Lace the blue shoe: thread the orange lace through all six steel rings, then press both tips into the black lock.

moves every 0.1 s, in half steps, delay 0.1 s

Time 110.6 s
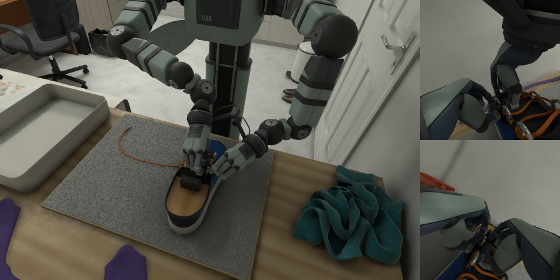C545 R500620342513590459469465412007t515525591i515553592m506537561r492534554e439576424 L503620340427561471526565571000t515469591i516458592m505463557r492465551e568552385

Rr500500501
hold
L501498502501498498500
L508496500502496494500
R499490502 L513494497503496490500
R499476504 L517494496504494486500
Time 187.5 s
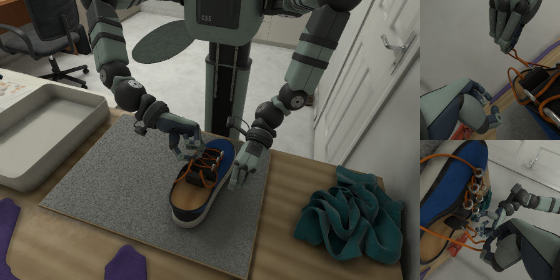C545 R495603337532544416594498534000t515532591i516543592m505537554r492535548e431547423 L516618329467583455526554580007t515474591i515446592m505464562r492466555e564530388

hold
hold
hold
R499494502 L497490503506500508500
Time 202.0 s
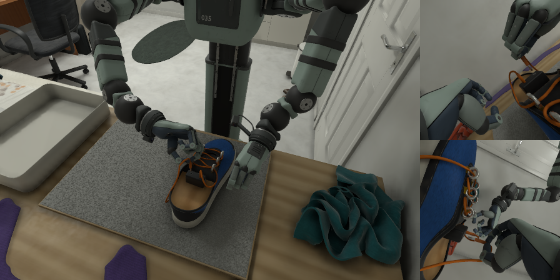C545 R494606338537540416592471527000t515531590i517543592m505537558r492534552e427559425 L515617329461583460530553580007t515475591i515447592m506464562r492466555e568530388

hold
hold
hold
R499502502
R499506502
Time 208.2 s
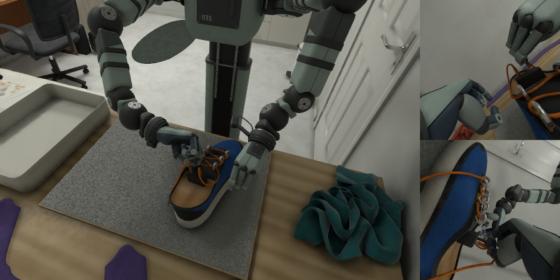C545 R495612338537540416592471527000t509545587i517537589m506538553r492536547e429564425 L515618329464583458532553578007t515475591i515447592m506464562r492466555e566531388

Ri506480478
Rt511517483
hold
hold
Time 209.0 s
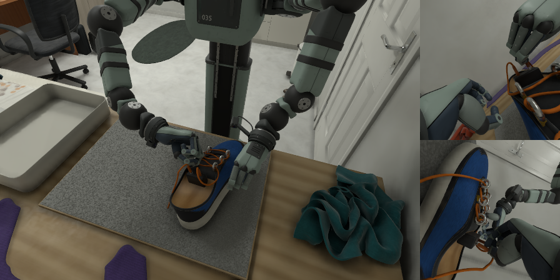C545 R495612338537540416592471527000t509547586i517535589m506538553r492536547e429564425 L515618329464583458532553578007t515475591i515447592m506464562r492466555e566531388

hold
Rt510514486i504486484
Rt507509491i498502508
Rt506509493i497505512
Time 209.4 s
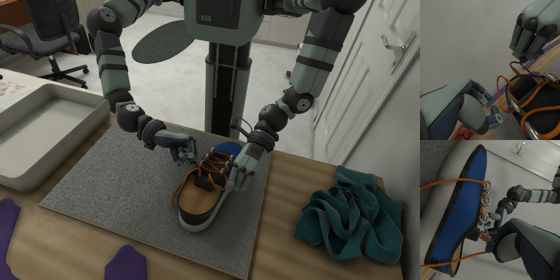C545 R493614337536541416592472526000t514553582i522519571m506539553r492536547e429565425 L515618328464583458532553578007t515475591i515447592m506464562r492466555e566531388

Rt506508492i498504508
Rt501483509i495523516m500498503r500499503
Rt502483508i496523515m500498506r500498505
Rm499498507r500498506
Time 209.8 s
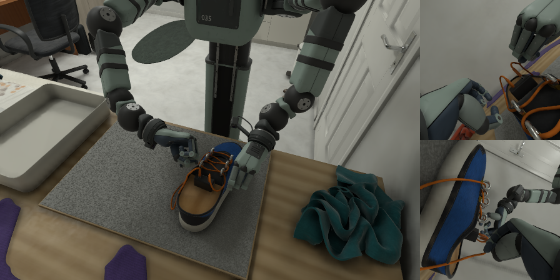C545 R494613337536540416592472526000t512551585i521522578m506538554r492535548e429564425 L515618329464583458532553578007t515475591i515447592m506464562r492466555e567530388

Rm499499506r500499505
Rt505493502m500500504
Rr500500502
hold
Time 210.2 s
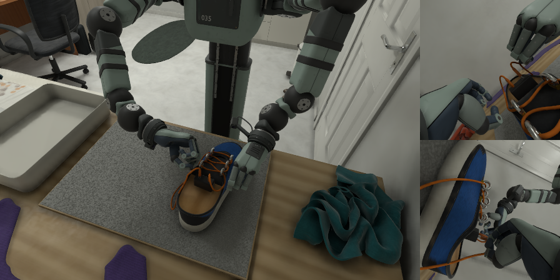C545 R494613337536541416592472526000t510539591i518533585m505536561r492534554e429564425 L515618329464583458532553578007t515475591i515447592m506464562r492466555e567530388

Rm500500501r500500501
hold
hold
hold
hold
hold
hold
hold
hold
hold
hold
hold
hold
hold
hold
hold
hold
hold
hold
hold
hold
hold
hold
hold
hold
hold
hold
hold
hold
hold
hold
hold
hold
hold
hold
hold
hold
hold
hold
hold
hold
hold
hold
hold
hold
hold
hold
hold
hold
hold
hold
hold
hold
hold
hold
hold
hold
hold
hold
hold
hold
hold
hold
hold
hold
hold
hold
hold
hold
hold
Ri499510507
hold
hold
hold
hold
hold
hold
hold
hold
hold
hold
hold
hold
hold
hold
hold
hold
hold
hold
hold
Ri499510507
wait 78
Rt505498500i498509507
hold
hold
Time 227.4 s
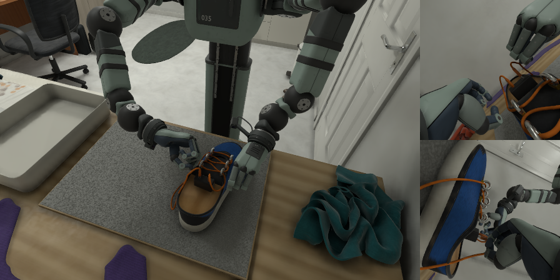C545 R494613337536540416592472526000t510539591i518534585m505536562r492534555e429564425 L515618329464583458532553578007t515475591i515447592m506464562r492466555e567530388

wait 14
R498496506 L517502496499502502500
R497496510t505497500i498511507 L534506495503504503500
R497494512t505492500i497515507 L535522509511508507500
R495492511t504488500i497519507 L526536527517514513500
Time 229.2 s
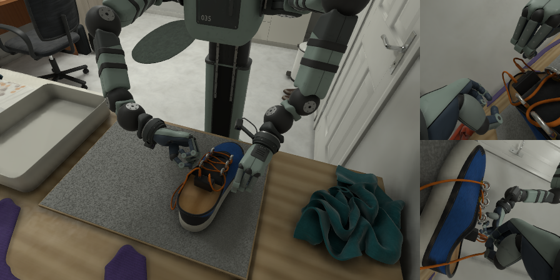C545 R493613338536540416592472526000t510538591i518534585m505536562r492534555e428564425 L519619328463583459532553578007t515475591i515447592m506464562r492466555e569532388

R493492511t504488500i497519507 L519544538521516516500
R493490511 L515546539519516515500
R496490509t502496500 L505552536515514514500
R496492507 L494554531513512512500
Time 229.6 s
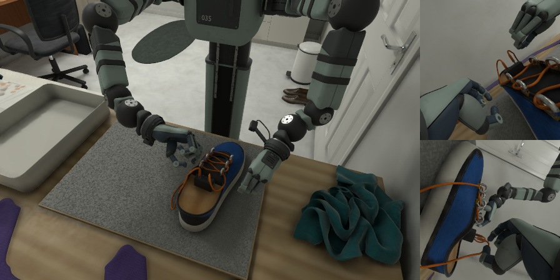C545 R492611340536541416592472526005t513527591i515552591m505537562r492534555e426562426 L523628335451583475536545581007t515475591i515447592m506464562r492466555e574540387

Rt501499500 L489542520
L489526512
L485512509500500500500
L481502508
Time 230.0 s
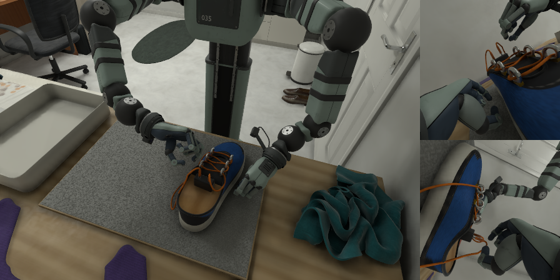C545 R492611340536541416592472526007t514525591i515553592m505537562r492534555e425561426 L521637340445582483538542582007t515475591i515447592m506464562r492466555e574549385

L480498507
L480496507
L479496509
L475496510
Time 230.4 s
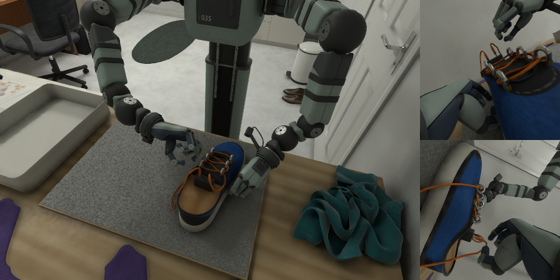C545 R492611340536541416592472526007t515525591i515553592m505537562r492534555e425561426 L517638340445582483538542582007t513475590i515447592m506464562r492466555e572549385

L473498509
L471498509t504500501
L475498508t504500501
L480498507t505500501
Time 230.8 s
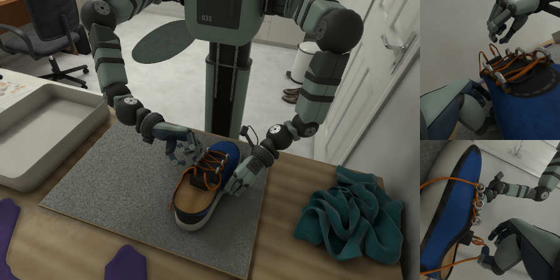C545 R492611340536541416592472526007t515525591i515553592m505537562r492534555e425561426 L514638341445582483538542582007t512475590i515447592m506464562r492466555e569549385

L488498507
L490498506t505499500
hold
R499498504
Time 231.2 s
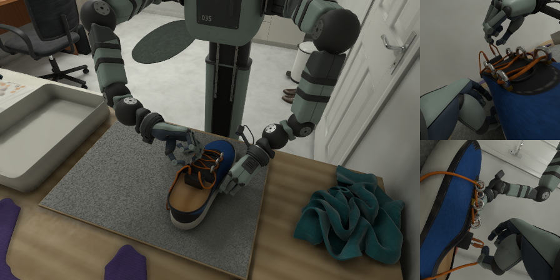C545 R492611340536541416592472526007t515525591i515553592m505537562r492534555e425561426 L511638342445582483538542582007t514475591i515447592m506464562r492466555e568549385

hold
hold
hold
hold
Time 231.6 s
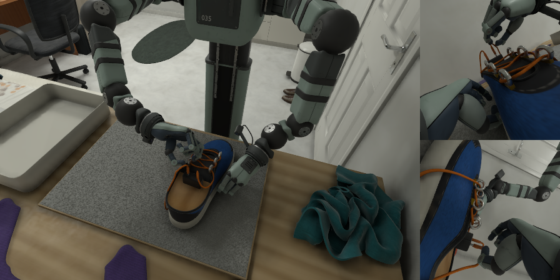C545 R492611340536541416592472526007t515525591i515553592m505537562r492534555e425561426 L511638342445582483538542582007t517474590i515447592m506464562r492466555e568549385

Lt500499500
Lt499500500
Lt498500500
R500498500 Lt498501500
R500496494
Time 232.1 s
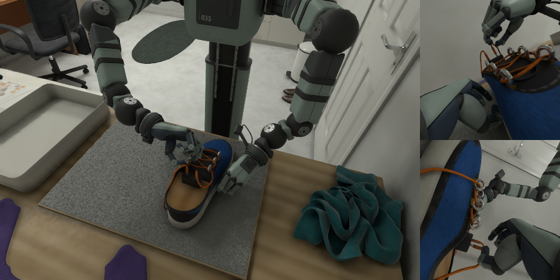C545 R492611340536541416592472526007t515525591i515553592m505537562r492534555e425561426 L510638342445582483538542582006t517474590i515447592m506464562r492466555e568549385

R501496490 Lt499500500
R501496490 Lt499500500
R502498494
R501498496
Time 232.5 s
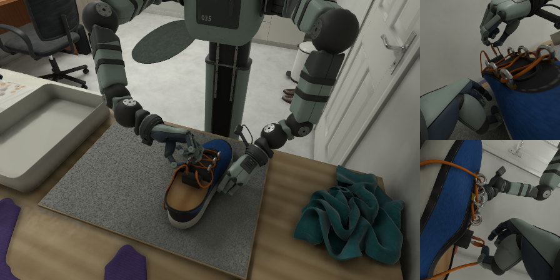C545 R492610338536540416592472526007t515525591i515553592m505537562r492534555e427562425 L510638342445582483538542582007t515474590i515447592m506464562r492466555e568549385

hold
R498496501
hold
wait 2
R498498501t500503500i500497500
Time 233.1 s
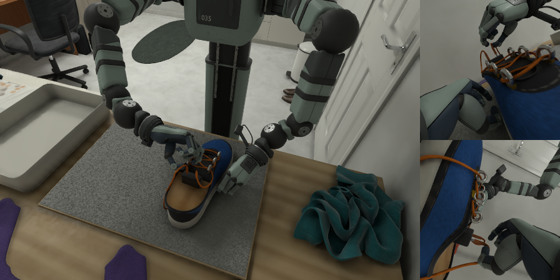C545 R492610337536541416592472526007t515525591i515553592m505537562r492534555e428562425 L510638342445582483538542582007t515474590i515447592m506464562r492466555e568549385

R496498501t500505500i500495500
hold
Ri501495500
Rt500502500i501495500
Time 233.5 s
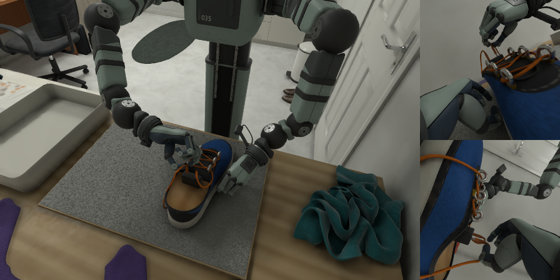C545 R492610337536540416592472526001t515529591i515549592m505536562r492534555e428562425 L510638342445582483538542582007t515474590i515447592m506464562r492466555e568549385

Rt500502500i501495500
R499498502t500503500i500495500
Rt500504500i500495499
Rt500505499i501495498
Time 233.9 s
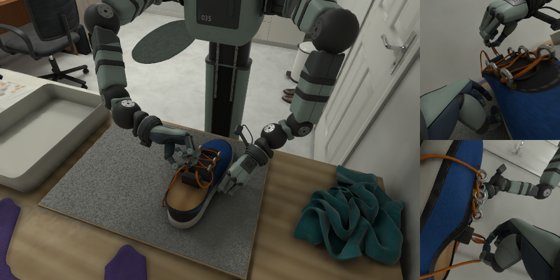C545 R491610337536540416592472526000t515531591i516544592m505536562r492534555e428562425 L510638342445582483538542582007t515474590i515447592m506464562r492466555e568549385

Rt500505499i501495498
Rt500503498i501496498
Rt500505497i501494496m500500498r500500498
Rm500500497
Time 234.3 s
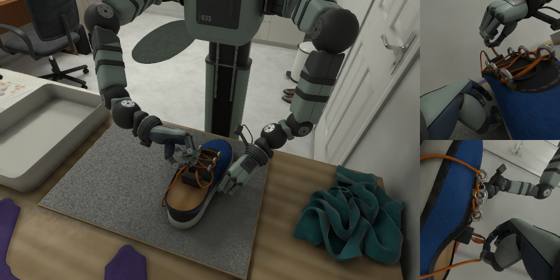C545 R491610337536540416592472526000t515532591i516544593m505536562r492534555e428562425 L510638342445582483538542582007t515474590i515447592m506464562r492466555e568549385

R501506504r500500498
R501512504m500500498r500501498
R501516504
R498522506
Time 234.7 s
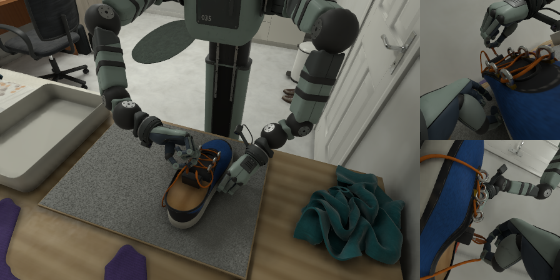C545 R492611337536540416592472526000t514533591i516544592m505537559r492534552e428563425 L510638342445582483538542582007t515474590i515447592m506464562r492466555e568549385

R498526506t502506497i501493496
R498528506i501492495
R499526504t504506497i501491495
R499526504t505506497
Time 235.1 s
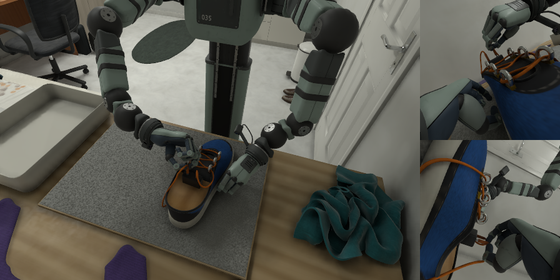C545 R492613337536539416592471526000t510534590i517544592m505537559r492535552e429565425 L511638342445582483538542582007t515474590i515447592m506464562r492466555e568549385

Rt505508497i500490495
R499512504t505509496i500490494
hold
Rt506510495i502489493m500500499
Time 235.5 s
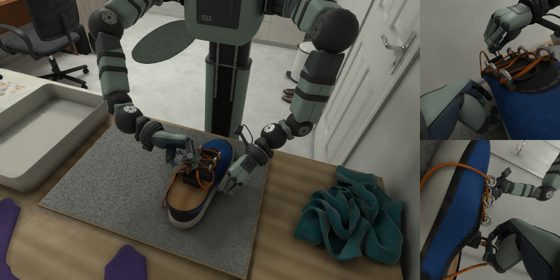C545 R492615337536540416592471526000t510533590i516544592m506537559r492535552e429566425 L510638342445582483538542582007t515474590i515447592m506464562r492466555e568549385

hold
Rt507511494i503488492r500500499
hold
R499502504t507513493i503487491
R501494504
R501494502t506514492i503486490m500500499
Rt506515491
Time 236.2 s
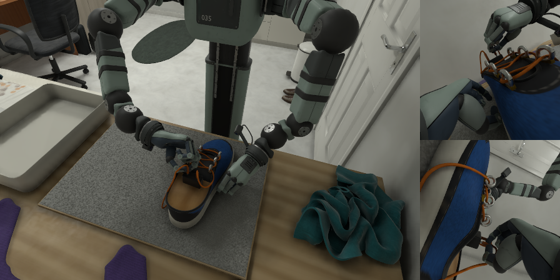C545 R492614337536541416592472526000t510533590i516544592m506537558r492535551e429565425 L510638342445582483538542582007t515474590i515447592m506464562r492466555e568549385

Ri503485489m500501498r500500498
R499496504t506514491i503486490m500500498
Rm500500498
Rm500500498r500501498
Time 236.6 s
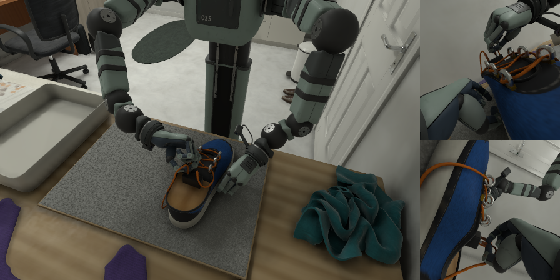C545 R492614337536541416592472526000t510533590i516543592m506537556r492535550e429565425 L511638342445582483538542582007t515474590i515447592m506464562r492466555e568549385

R499496504m500500498
hold
hold
R499496504t504511494i502489493m500501499
Rt502504498i501496498m500501500
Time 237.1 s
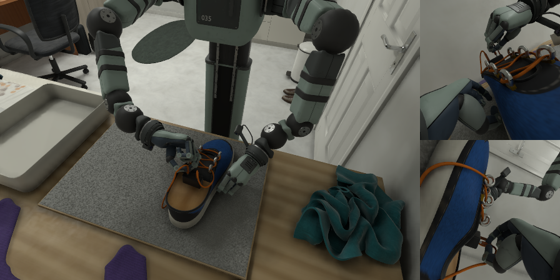C545 R492614337536540416592472526000t510532590i516543592m506537554r492536548e429565425 L511638342445582483538542582007t515474590i515447592m506464562r492466555e568549385

Rt500499500i500501500m500500501
hold
Rt500499500
R499498502t500499500i499501500
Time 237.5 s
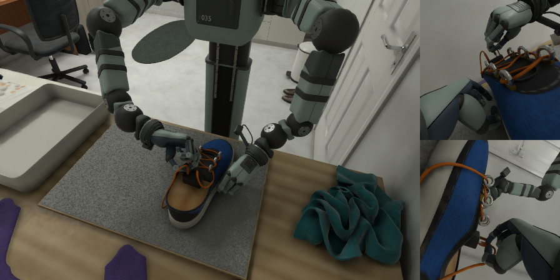C545 R492614338536540416592472526000t510531591i516544592m506537554r492536548e428565425 L510638342445582483538542582007t515474590i515447592m506464562r492466555e568549385

Rt500497500i499503500
Rt502493499i499509499m500500502r500499502
Rt503492500i499511499m500501503r500499504
Rt503495500i499507500m500499506r500498505
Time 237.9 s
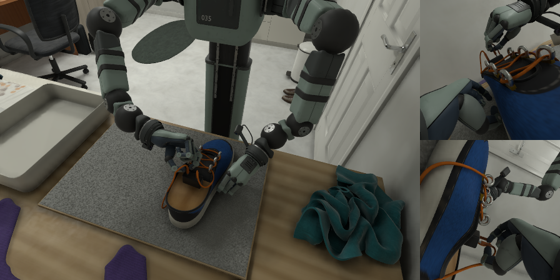C545 R492614337536540416592472526004t511527590i515550592m506537555r492535549e429565425 L510638342445582483538542582007t515474590i515447592m506464562r492466555e568549385

Rt503500500i500502500m500500505r500499505
Ri500499500m500499504r500499504
Rm500500503
hold
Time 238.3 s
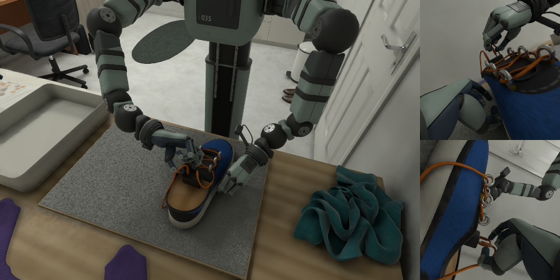C545 R492614337536540416592472526009t514524590i515554592m506537560r492534554e429565425 L510638342445582483538542582007t515474590i515447592m506464562r492466555e568549385

hold
R497498510
R494498515
R492494514e483500510
R495490513e488498505
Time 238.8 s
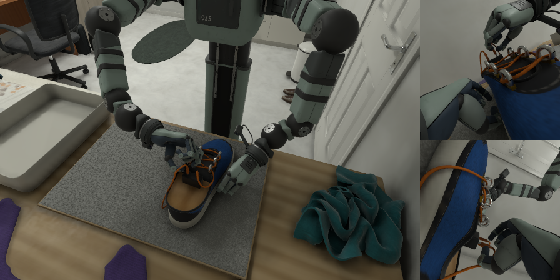C545 R491614339536541416592472526008t514525590i515554592m506536562r492534555e427564425 L511638342445582483538542582007t515474590i515447592m506464562r492466555e568549385

R497484510e493492502
R500480500
R502482494
R504488493
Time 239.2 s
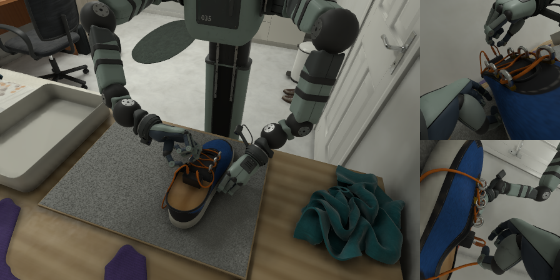C545 R491611340536540416592472526008t514525590i515554592m506536562r492534555e425562426 L510638342445582483538542582007t515474590i515447592m506464562r492466555e568549385

R506492491
R506496491
hold
R502498501
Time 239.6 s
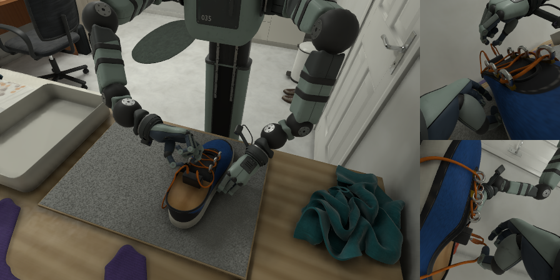C545 R492610337536540416592472526008t514525590i515554592m506536562r492534555e427562425 L510638342445582483538542582007t515474590i515447592m506464562r492466555e568549385

R499498502
hold
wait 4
R499500502
hold
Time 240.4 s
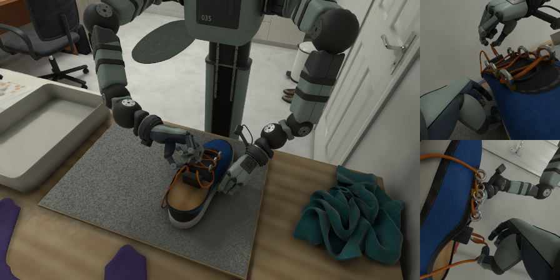C545 R492610337536541416592472526008t514525590i515554592m506536562r492534555e427562425 L510638342445582483538542582007t515474590i515447592m506464562r492466555e568549385

hold
R501498504
hold
Rt500502500i500497500
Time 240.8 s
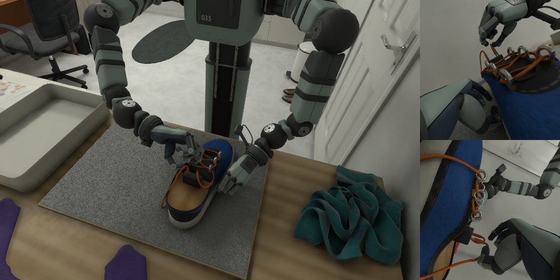C545 R492610337536541416592472526008t514525590i515554592m506536562r492534555e427562425 L510638342445582483538542582007t515474590i515447592m506464562r492466555e568549385

Rt500504500i500495500
Ri501495500
Ri501495500
Rt500502500i501495500
Rt500502500i500495500
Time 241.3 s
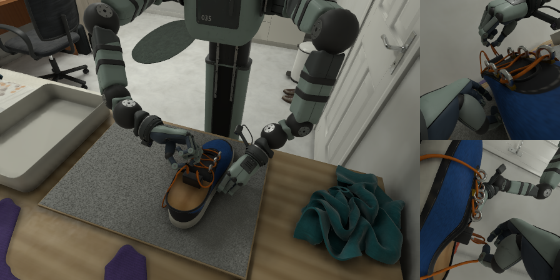C545 R492610337536540416592472526002t514528590i515549592m506536562r492534555e427562425 L510638342445582483538542582007t515474590i515447592m506464562r492466555e568549385

Rt500503500i500495500
Rt500504500i500495499
Rt500504500i501495499
Rt500505500i501495498
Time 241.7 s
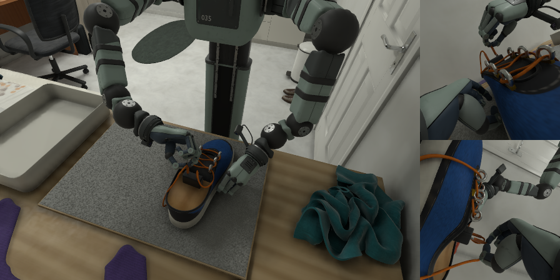C545 R492610337536540416592472526000t515531591i516544592m506536562r492534555e427562425 L510638342445582483538542582007t515474590i515447592m506464562r492466555e568549385

Rt500501499i500498499
Rt502512492i503488491m500500499r500500499
Rt503522484i505480482m500500497r500500498
Rt505527477i507476474
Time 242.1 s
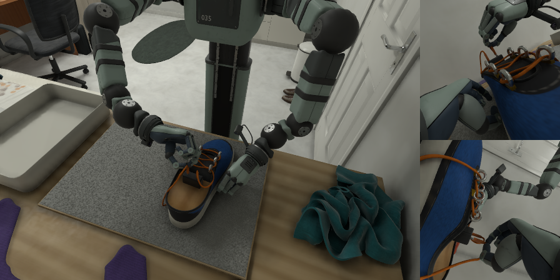C545 R492610337536540416592472526000t515531591i516543592m506536562r492534555e427562425 L510638342445582483538542582007t515474590i515447592m506464562r492466555e568549385

Ri507476475m500500497r500500497
Rt504524481i506479479m500500497
Rt503520486i505482484r500500498
Rt502516489i504484487m500500497r500500498
